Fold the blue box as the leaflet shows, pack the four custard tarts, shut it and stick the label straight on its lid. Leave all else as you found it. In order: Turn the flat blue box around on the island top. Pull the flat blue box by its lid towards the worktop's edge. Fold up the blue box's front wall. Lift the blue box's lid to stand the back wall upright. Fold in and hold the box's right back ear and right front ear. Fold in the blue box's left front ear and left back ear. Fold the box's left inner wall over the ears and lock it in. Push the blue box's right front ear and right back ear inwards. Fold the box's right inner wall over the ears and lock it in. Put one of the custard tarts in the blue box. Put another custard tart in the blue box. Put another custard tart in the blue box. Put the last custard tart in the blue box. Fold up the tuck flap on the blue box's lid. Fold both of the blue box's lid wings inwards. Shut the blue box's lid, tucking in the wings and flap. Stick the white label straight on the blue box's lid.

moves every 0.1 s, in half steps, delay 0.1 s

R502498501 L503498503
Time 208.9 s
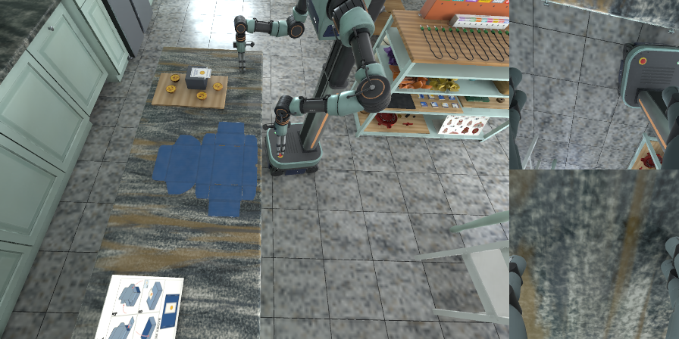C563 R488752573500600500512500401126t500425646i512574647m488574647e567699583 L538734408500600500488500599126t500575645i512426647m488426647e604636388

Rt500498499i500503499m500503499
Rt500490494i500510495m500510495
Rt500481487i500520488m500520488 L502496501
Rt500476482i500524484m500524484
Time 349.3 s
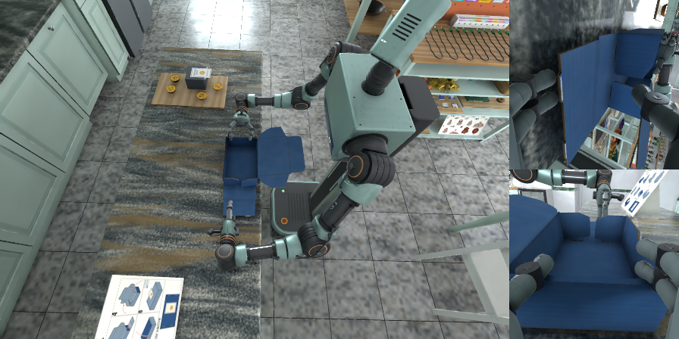C563 R492737414500503400400490500078t500452645i512547647m488547646e568717462 L483745322500550587500413550070t500545645i512457647m488457646e561708286

R504522498 L499476531506500500500
R504522498 L499460528511500499500
R504522498 L500448524518500500500
R504522498 L499440523523500501500
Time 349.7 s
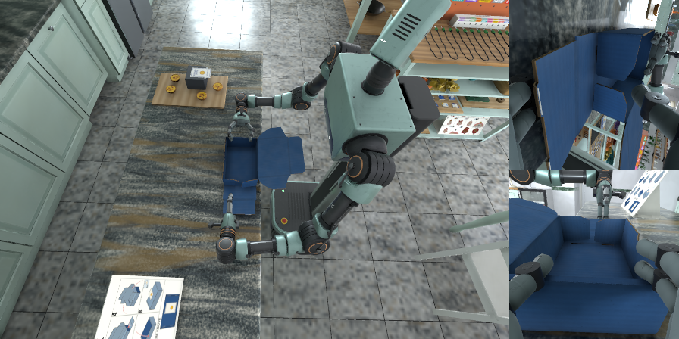C563 R492737413500503400400490500078t500452645i512547647m488547646e569718462 L483740329500546589500411546071t500545645i512456647m488456646e562710288

L499440526526500501500i500501500
L498444533530500499500m500501500
Rt500499501 L499452541533500499500m500502500
Rm500497501 L499460550534500500500i500502500
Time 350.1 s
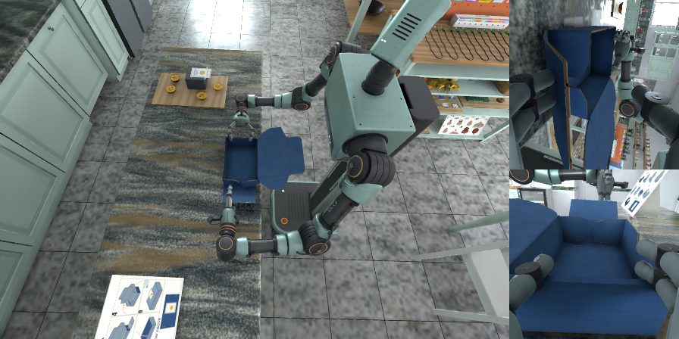C563 R492737413500503400400490500078t500452645i512547647m488547646e569718462 L484728334500529596500404529072t500545645i512456646m488456646e562710288

L500472555537500500500
L500490555537500500500
L499514550533500499500i500502500
Rm500497500 L498534536527500499500
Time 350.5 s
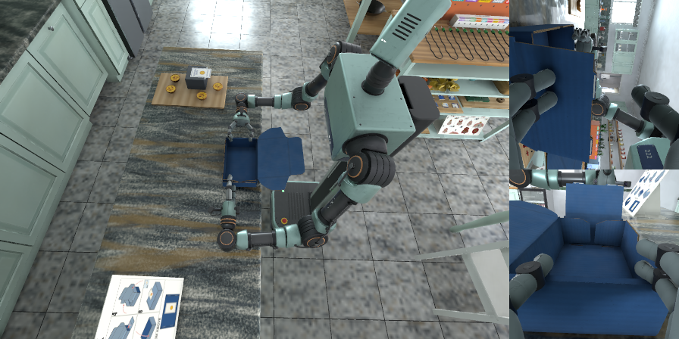C563 R492737412500503400400490500078t500452646i512547647m488547647e568718462 L484721345500504600500400504071t500545645i512457646m488457646e562713295

L498546517518500500500
Rt500500499 L499552507504500501500
L499552507489500501500
L498542511474500499500i500499500
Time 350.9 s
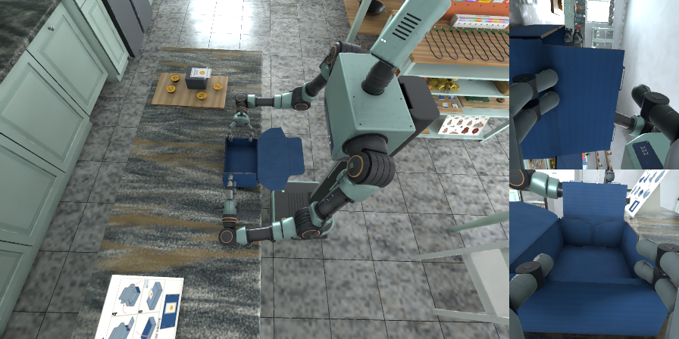C563 R492737412500503400400490500078t500452646i512547647m488547647e568718461 L484730350500490600500400490069t500545645i512459646m488458646e559715302

L500528516467500498500m500498501
L501516517463500500500i500498501
L498510517462500501500t500499500
L498506517463500500500i500499500
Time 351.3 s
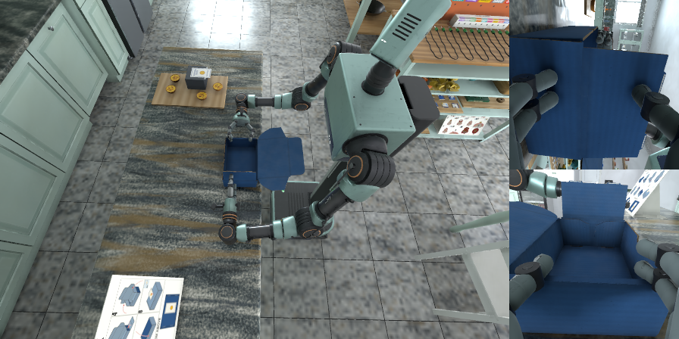C563 R492737412500503400400490500078t500452645i512547647m488547647e569718461 L484737352501512599500401512071t500545645i512458647m488457647e561715302

L498504517462500499500m500500499
L500504518462500499500
L500504518463500500500
Rt500500501 L500502516470500501500t500497500
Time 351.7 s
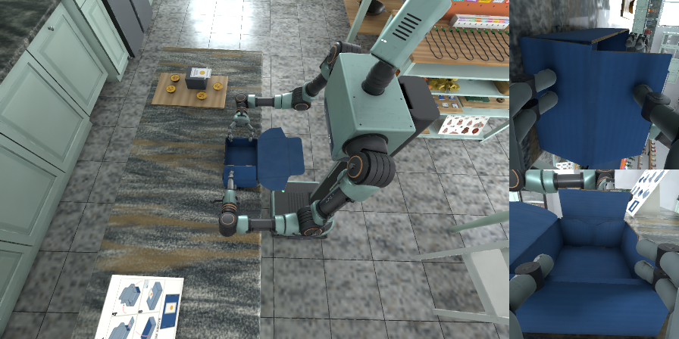C563 R492737412500503400400490500078t500452645i512547647m488547647e569718461 L484738355501538592500408538072t500546645i512457647m488457647e562717304

L498500509484500500500
hold
Lt500499501
Rm500497500
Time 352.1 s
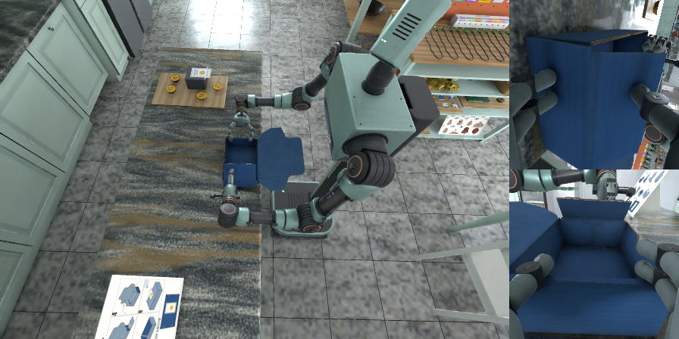C563 R492737412500503400400490500078t500452646i512547647m488547647e569718461 L484739357500550586500414550070t500544645i512457647m488457646e562717307

hold
hold
Rt500499500
hold
Rt500499499
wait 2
L499506507486500501500t500498499i500502500m500502500
R505520504 L499512510473500501500t500490499i500507500m500508500
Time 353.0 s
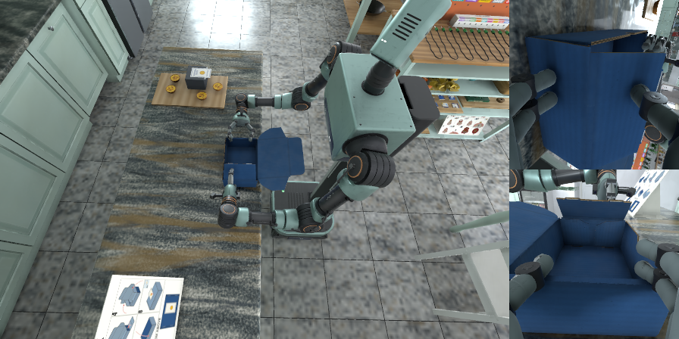C563 R492737412500503400400490500078t500452645i512547647m488547647e569718461 L484739357501550586500414550070t500544646i512457647m488457646e562717307

L500514513469500499500t500482497i500514499m500514499
L500516513469500499500t500476496i500518498m500518498
L501514511469500499500t500502500i500498500m500498500
L500514513472500499500t500509501i500494500m500494501
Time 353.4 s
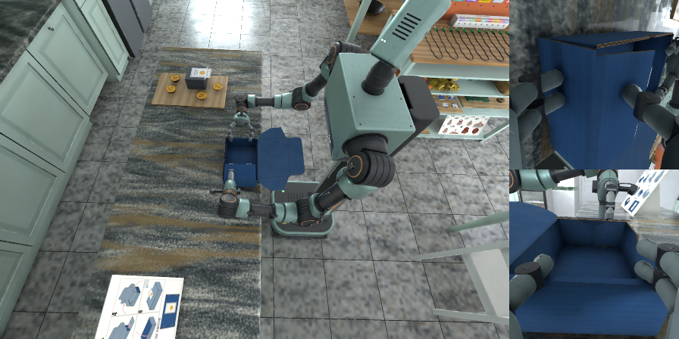C563 R492737412500503400400490500078t500452645i512547647m488547647e569718462 L484742358500567574501426567050t500533644i512465646m488465646e561718314

R505522504 L500510513482500500500t500514502i500491501m500490501
Rt500499501 L499504507493500499500t500510501m500494501
Li500499500m500499500
Lt500502500
